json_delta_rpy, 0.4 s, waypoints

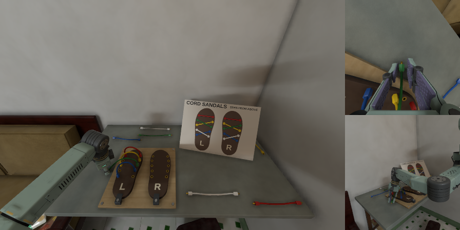R 615 366 32, 17 20 -96, 76 60 26, 23. Base. Camera 245 6 609, 84 6 -54, 7 -100 0

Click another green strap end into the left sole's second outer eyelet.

{"arm": {"position": {"x": -0.1, "y": 0.1, "z": 0.3}, "grip": 0.00}, "base": {"forward": -0.2, "left": 0.0, "turn_left": 0.0}}
